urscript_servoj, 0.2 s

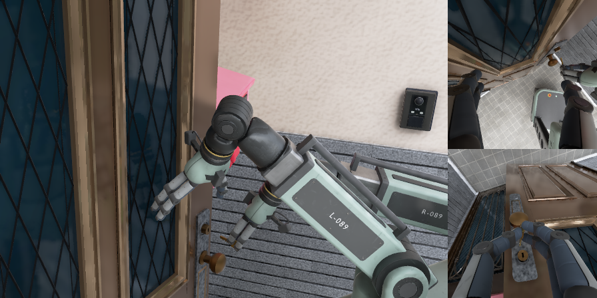R joints -54 102 68 -4 -74 -68, 408 300 1038, 32 33 -89, -55 83 11, 0, tips 0 -7 143, 12 7 146, -12 5 146. L joints 63 132 15 26 -112 47, 315 476 1232, 49 6 -87, 11 -99 -1, 126, tips 0 75 145, 12 -74 147, -12 -74 147. Torso joints 648. Camera -566 928 1746, 80 -47 -37, -49 -87 5
servoj([-0.9463, 1.7732, 0.068, -0.0700, -1.2970, -1.1807]) # right
rq_move(255) # right
set_thumb([0.000, -0.007, 0.143]) # right
set_index([0.012, 0.007, 0.146]) # right
set_middle([-0.012, 0.005, 0.146]) # right
servoj([1.1025, 2.2967, 0.015, 0.4524, -1.9549, 0.8168]) # left
rq_move(0) # left
set_thumb([0.000, 0.075, 0.145]) # left
set_index([0.012, -0.074, 0.147]) # left
set_middle([-0.012, -0.074, 0.147]) # left
set_torso([0.648])

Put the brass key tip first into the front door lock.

servoj([-0.9424, 1.7797, 0.075, -0.0630, -1.3210, -1.2052]) # right
set_thumb([0.000, 0.006, 0.137]) # right
set_index([0.012, -0.006, 0.140]) # right
set_middle([-0.012, -0.010, 0.138]) # right
